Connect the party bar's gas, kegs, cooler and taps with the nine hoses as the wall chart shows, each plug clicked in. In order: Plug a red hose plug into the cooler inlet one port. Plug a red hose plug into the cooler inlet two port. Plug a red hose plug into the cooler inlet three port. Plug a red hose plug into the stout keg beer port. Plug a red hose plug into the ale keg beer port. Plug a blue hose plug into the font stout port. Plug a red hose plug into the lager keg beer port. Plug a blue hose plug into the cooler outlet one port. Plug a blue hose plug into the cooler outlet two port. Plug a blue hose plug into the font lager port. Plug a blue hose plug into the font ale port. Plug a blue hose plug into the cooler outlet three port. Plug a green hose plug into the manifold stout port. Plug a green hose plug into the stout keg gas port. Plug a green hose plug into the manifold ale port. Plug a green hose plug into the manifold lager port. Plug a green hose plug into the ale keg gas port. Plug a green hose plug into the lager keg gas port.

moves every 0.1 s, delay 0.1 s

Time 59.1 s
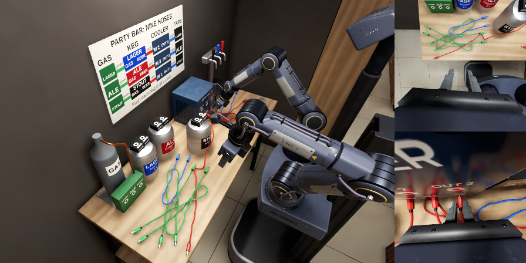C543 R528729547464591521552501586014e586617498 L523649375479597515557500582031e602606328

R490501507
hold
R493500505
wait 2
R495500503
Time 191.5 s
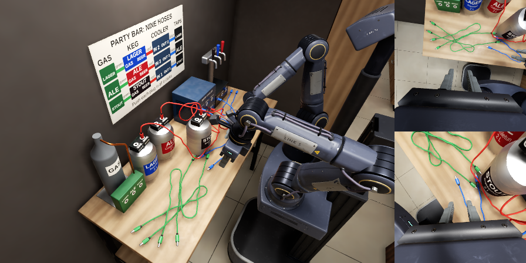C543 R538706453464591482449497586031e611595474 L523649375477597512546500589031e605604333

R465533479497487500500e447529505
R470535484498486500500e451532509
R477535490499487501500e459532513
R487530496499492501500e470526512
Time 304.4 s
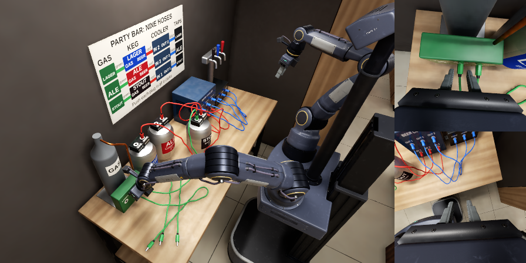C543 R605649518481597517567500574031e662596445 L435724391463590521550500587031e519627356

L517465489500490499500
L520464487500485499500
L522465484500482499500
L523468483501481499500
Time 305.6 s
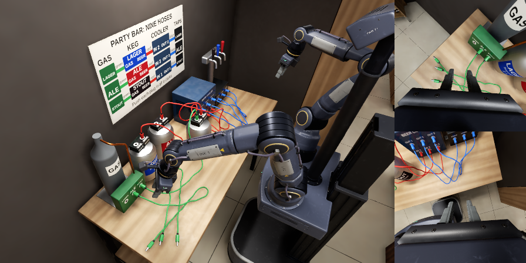C543 R606649518481597517567500574031e662596445 L462690371461592495478496597031e552599357

L519497485500480500500
L518499485501481500500
L516502486500481500500
L515505486500481500500
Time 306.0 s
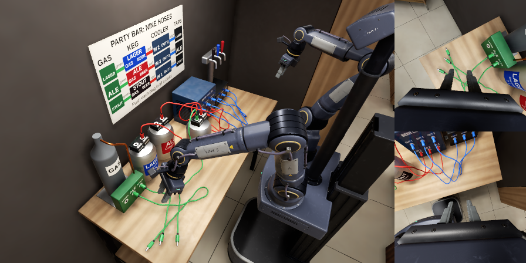C543 R606649518481597517567500574031e662596445 L470690364464592485451495587031e557597357

L514507488500480500500
L513509488500480500500
L512512489499480500500
L511514489499481500500
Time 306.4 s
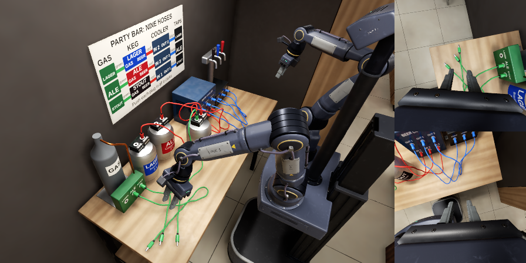C543 R606649518481597517567500574031e662596445 L475693360470592476430495571031e557597358

L509516490499481499500
L508518490498481499500
L507520491498481500500
L506523492498481500500e480509509
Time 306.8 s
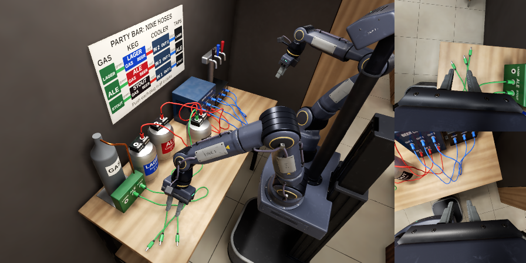C543 R606649518481597517567500574031e662596445 L479701355480592466411497545031e550599362

L505525493499480499500
L504527494499480499500
L502528495499481500500
L502532496499481499500
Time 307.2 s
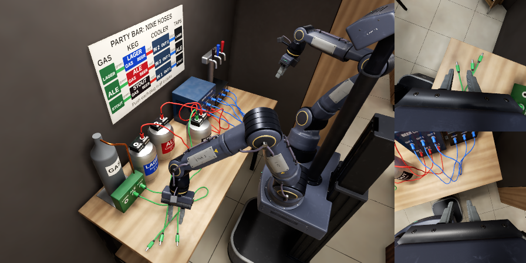C543 R606649518481597517567500574031e662596445 L480710352490591460402499521031e542603366

L501532498499482499500
L501532499499484500500
L501526499500490500500
L501520500
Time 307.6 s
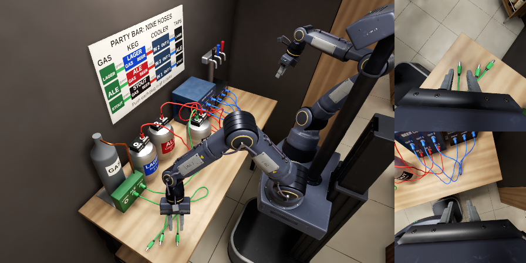C543 R605649518481597517567500574031e662596445 L481724351502591458400500494031e530612372

L501511500
hold
hold
hold
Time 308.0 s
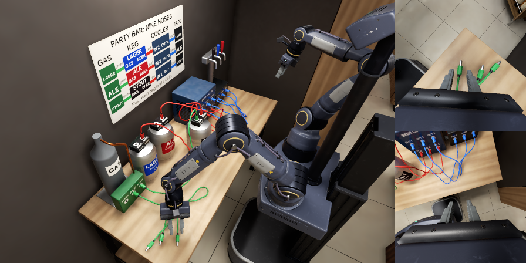C543 R605649518481597517567500574031e662596445 L481730351504591458400500491031e526615374

hold
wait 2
L502508499499502501500
L502515499499504501500
L502514499
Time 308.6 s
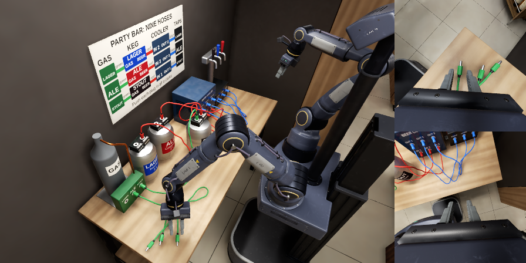C543 R606649518481597517567500574031e662596445 L481734351502590457400500494031e524617375

L501509499
L501506500
L501506500
L501505500500501500500
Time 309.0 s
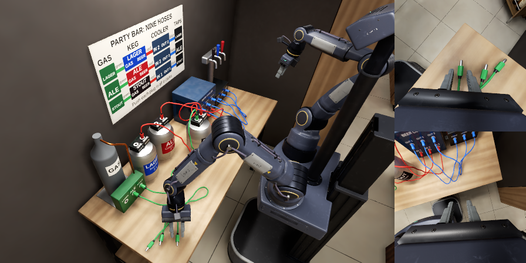C543 R605649518481597517567500574031e662596445 L481737350502590457400500495031e523618376

L501505500
L501505500
L501505500
L500503500
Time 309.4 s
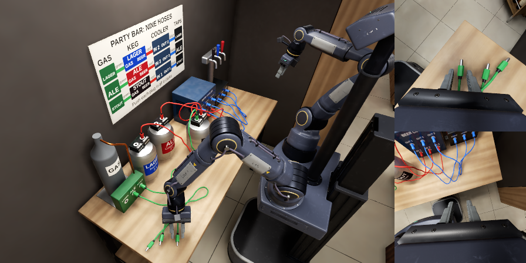C543 R605649518481597517567500574031e662596445 L481740350502590457400500495031e521620376

hold
hold
L502499500500500500469
hold
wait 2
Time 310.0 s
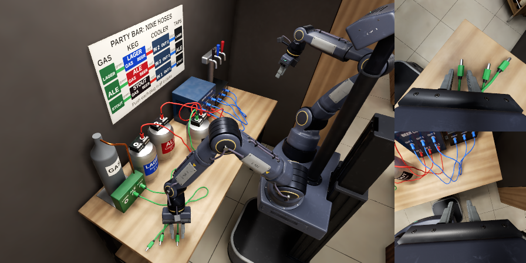C543 R605649518481597517567500574031e662596445 L481740350502590457400500495031e521621377

hold
hold
hold
hold
L501489499
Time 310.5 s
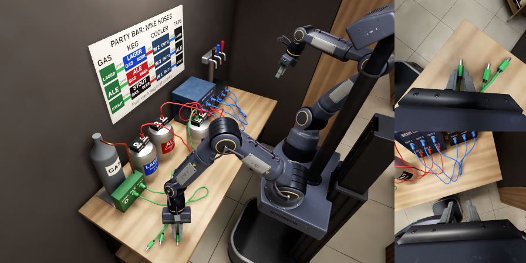C543 R605649518481597517567500574031e662596445 L481740350502590457400500495014e521621377

L500479500
L500472501500503500500
L499468501500507500500e519480489
L497468503500512501500e521480488
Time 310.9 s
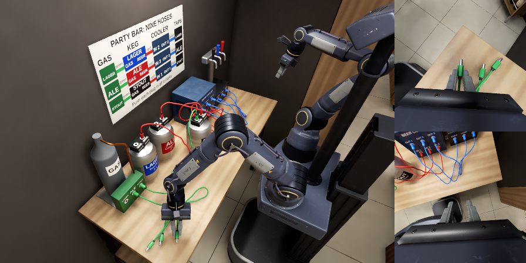C543 R605649518481597517567500574031e662596445 L480730351499590457400500501014e527614374

L494470507500516501500
L491474510500518501500
L489477511501519501500
L487480511501519501500
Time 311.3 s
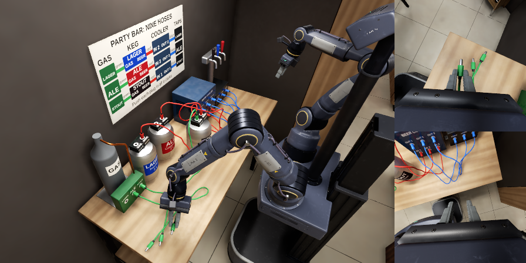C543 R606649519481597517567500574031e662596445 L477720354489590459402498522014e534608371

L486482511502519501500
L485485511502519501500
L484487511501518501500
L483489511501519501500
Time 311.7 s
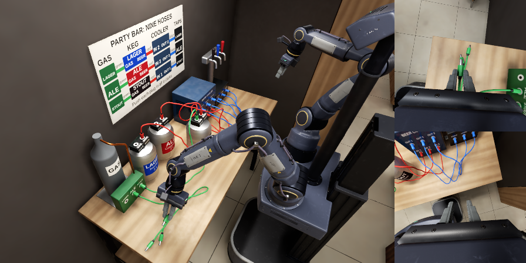C543 R606649518481597517567500574031e662596445 L471713358477591466413496549014e539605367

L483491511501519501500
L483493510501518501500
L483495510501518501500
L483497509501519501500
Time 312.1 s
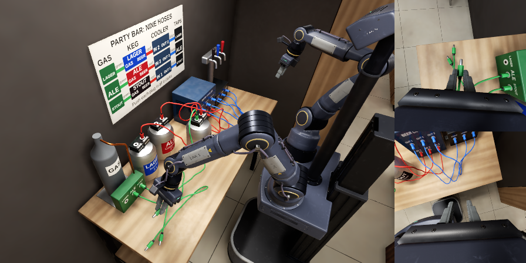C543 R606649518481597517567500574031e662596445 L463709363468591474429495571014e540605365

L483499508500519501500
L484500508500519500500
L484502508500519500500
L484503507500518501500
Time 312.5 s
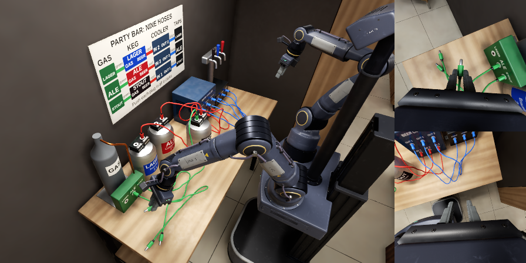C543 R605649518481597517567500574031e662596445 L455709367461591485452494588014e538607362

L485505506499518502500
L486507506499519502500
L487508506499519501500
L488510505499519501500
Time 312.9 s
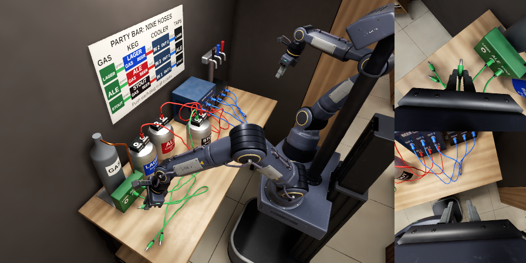C543 R605649518481597517567500574031e662596445 L448713370457590496481495598014e533612357

L489511504499519502500
L490512504499519502500
L491513504499518503500
L492514504499518503500
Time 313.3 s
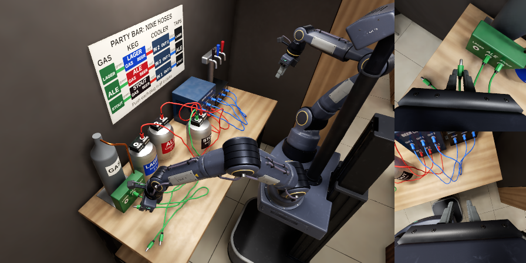C543 R605649518481597517567500574031e662596445 L443718371455589506506497600014e529616352

L493515504499519502500
L494514504499519502500
L496514504500518503500
L496510505500517503500
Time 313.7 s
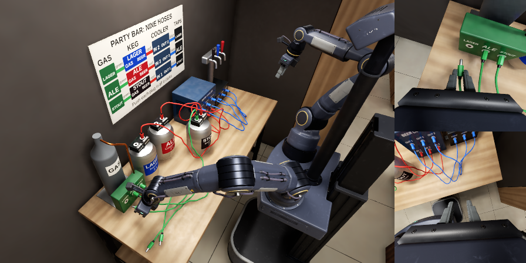C543 R605649518481597517567500574031e662596445 L440724373455588517533499594014e526624344

L496507505500515501500
L493503506500509500500
L491501506500504500500e494512497
L494499505e496507500
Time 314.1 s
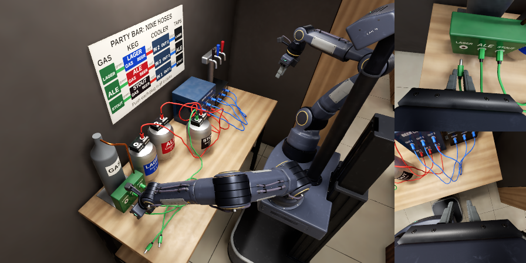C543 R605649518481597517567500574031e662596445 L437728375458587525549499587014e523633337

Le499502500
L501498501500500501500
hold
hold
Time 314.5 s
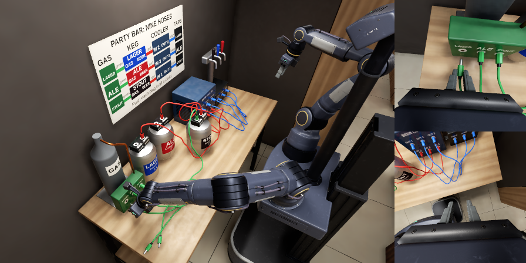C543 R605649518481597517567500574031e662596445 L436728376457587525550500587014e522634337

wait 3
L500499501
L498499502
L497499503499500499500
L497498504
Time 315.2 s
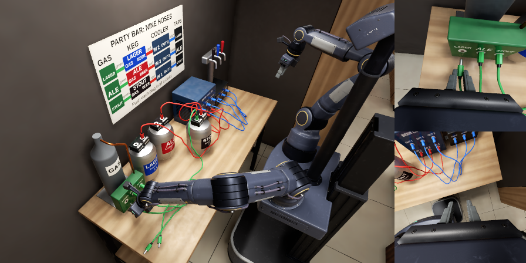C543 R605649518481597517567500574031e662596445 L435728377457587525550499587014e522635338

L497498504
L496499503
L496499503
L497499503
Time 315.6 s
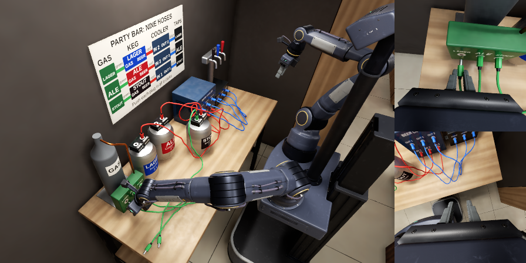C543 R605649518481597517567500574031e662596445 L433728378458587524550500587014e520636340

L496498503
L496499503
L496499503
L496498503500500500500
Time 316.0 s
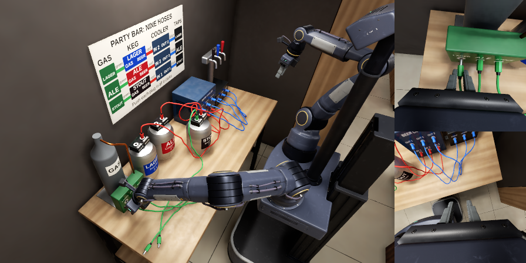C543 R605649518481597517567500574031e662596445 L431728380458587524550500587014e519637341

L496498503
L495499504
L495500504
L495500504
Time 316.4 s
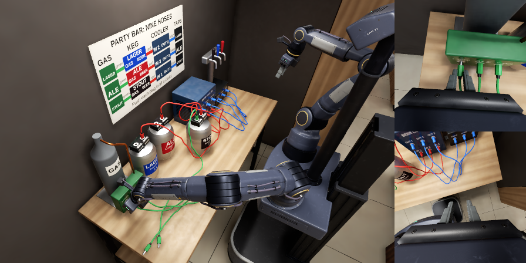C543 R606649518481597517567500574031e662596445 L430727380459588524550500587014e518638342

L494500504
L493500505
L492500506
L491500507
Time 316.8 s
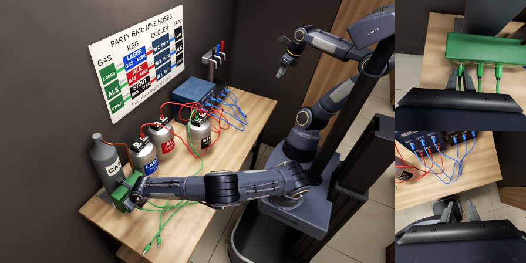C543 R606649518481597517567500574031e662596445 L428727381460588524550499587014e516639343

L491500506
hold
hold
L498500502
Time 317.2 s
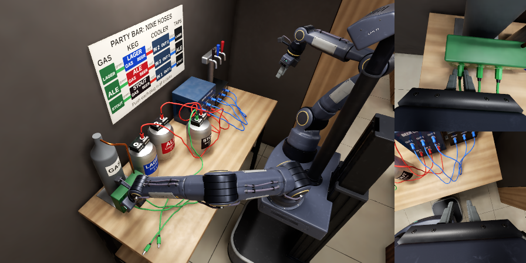C543 R606649518481597517567500574031e662596445 L428727381460588524550499587014e516640344

L502500500
L503500500
L504500499
hold
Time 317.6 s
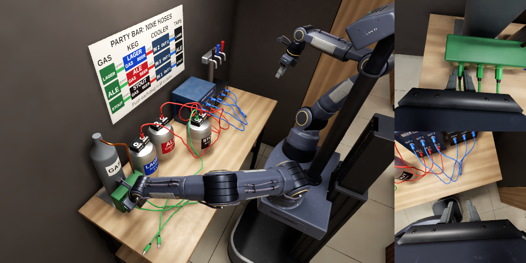C543 R605649518481597517567500574031e662596445 L428728381458588524550500587014e517639343

hold
L502498500500500500500
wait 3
L502498499500500500517
hold
hold
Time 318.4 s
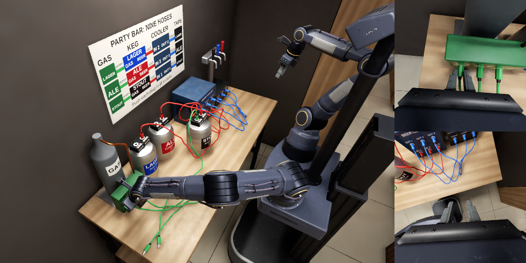C543 R605649518481597517567500574031e662596445 L428728381458587524550500587014e517639343

hold
hold
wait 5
L501499501
hold
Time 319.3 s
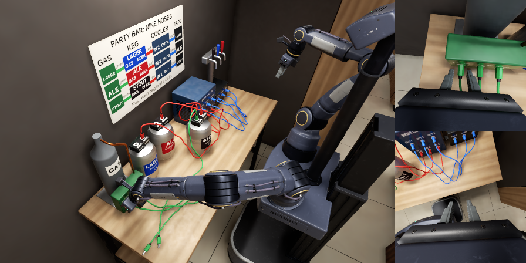C543 R605649518481597517567500574031e662596445 L428727381458587524549500587031e517639343

L501499501
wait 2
L507490497
L512481494
L515474492500499500500
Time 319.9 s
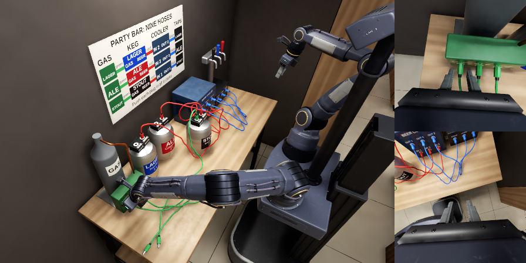C543 R605649518481597517567500574031e662596445 L429725381458587524549500587031e518637342

L515473491500497499500
L514474489500491499500
L514476486499485499500
L514480484499481498500
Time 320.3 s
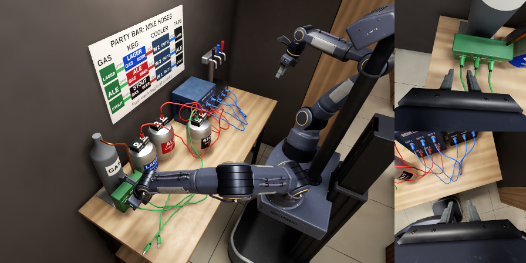C543 R605649518481597517567500574031e662596445 L436713375456588518538500593031e527624342

L514483481500480498500
L514487479500480498500
L513490479500481498500
L513492480500481498500
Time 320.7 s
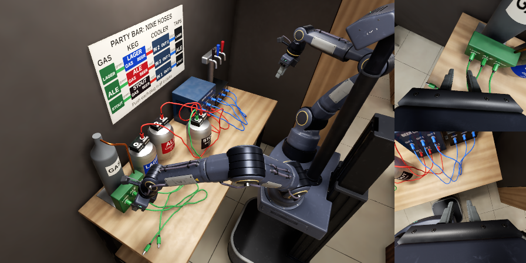C543 R605649518481597517567500574031e662596445 L442708367455589505509499600031e533615347

L512494480500481498500
L511497480500481498500
L511499480500481498500
L511501481500481499500
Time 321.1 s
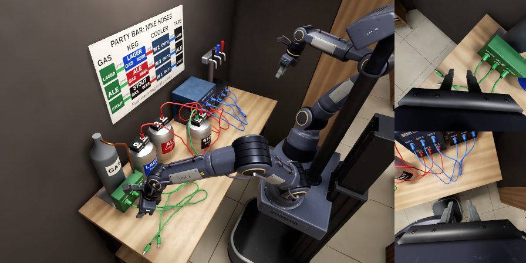C543 R605649518481597517567500574031e662596445 L445707359457590495484498599031e535612350

L510502481500480499500
L509504482500480499500e498500504
L508507483500480499500
L507509484500481500500
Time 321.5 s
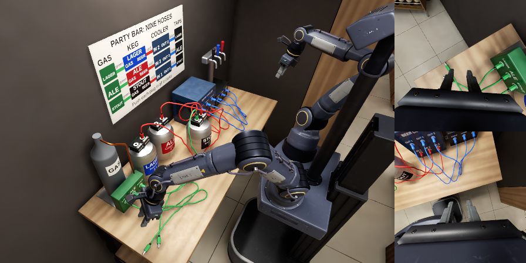C543 R605649518481597517567500574031e662596445 L449708351462591483456499590031e536611352

L507511485499481500500
L507513486499481500500
L505515488499481500500
L504518489499480500500
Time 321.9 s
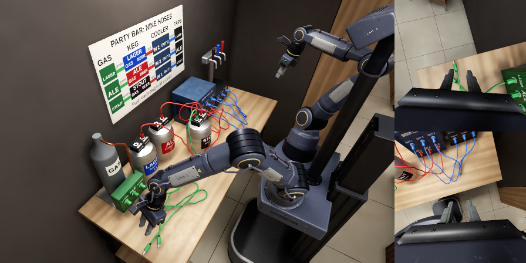C543 R605649518481597517567500574031e662596445 L452714345469591472432499574031e532612356

L504522490500480500500
L503524493500482500500
L503525495500484500500
L502523498500490500500
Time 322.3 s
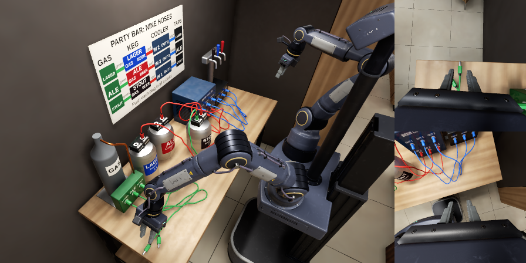C543 R605649518481597517567500574031e662596445 L453724341478591465415500552031e525618360

L502519500
L501510500
L501502500
hold
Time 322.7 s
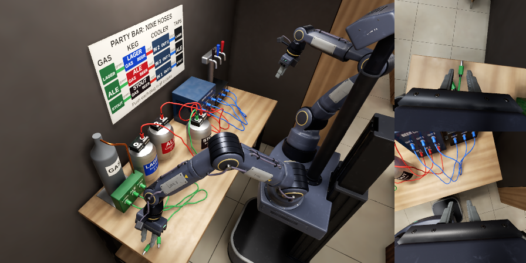C543 R605649518481597517567500574031e662596445 L453731341481591463412500547031e521623362

hold
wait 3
L499507499499499501500
L497514499
L497513500
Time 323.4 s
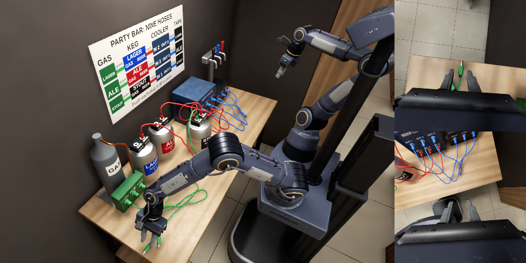C543 R606649518481597517567500574031e662596445 L453733341481591462411500546031e519625364

L500508499
L501506500
L501506500
L501505500
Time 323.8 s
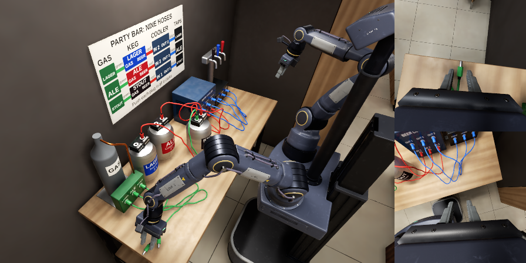C543 R606649518481597517567500574031e662596445 L452737341480591462411500546031e517627364

L501504500
L501505500
L501505500
L501503500
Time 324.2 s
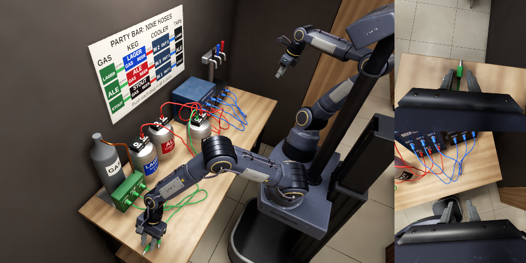C543 R605649518481597517567500574031e662596445 L452739341480591462411500546031e516628364

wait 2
L501498500500500500469
hold
L501499500
hold
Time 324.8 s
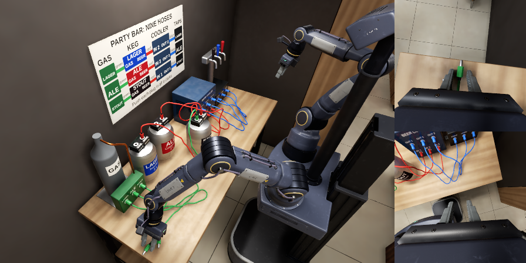C543 R605649518481597517567500574031e662596445 L452740341480591462411500546031e516629364

hold
hold
hold
hold
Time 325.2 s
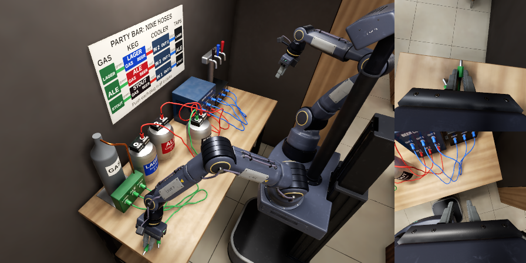C543 R605649518481597517567500574031e662596445 L452740341481591462411500546014e516629364

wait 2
L501489500e505494495
L501478500
L503467501500499500500
L505462504501497500500
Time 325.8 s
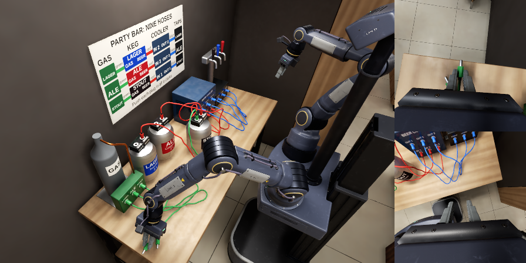C543 R605649518481597517567500574031e662596445 L452736340480591462411500546014e518626363

L509456510504495498500
L514452516509493495500
L518451521512493494500
L520452524513493494500
